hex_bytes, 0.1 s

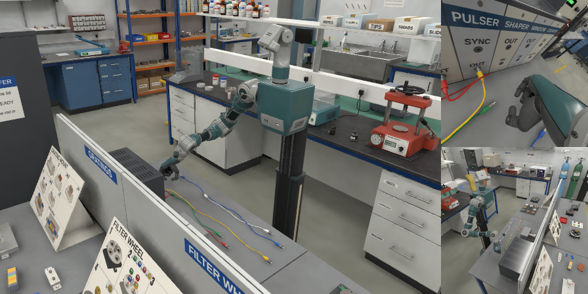R -249 894 1494, 5 99 -16, -96 9 26, 12, tips 18 28 107, 18 66 108, 7 43 74, -10 40 66, -21 39 59. Base. Camera 946, 0 42 91, 100 -1 0

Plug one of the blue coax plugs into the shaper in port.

6F379B81A7BF6F75DEE18800800800800800800800800800800800800800800800800800800
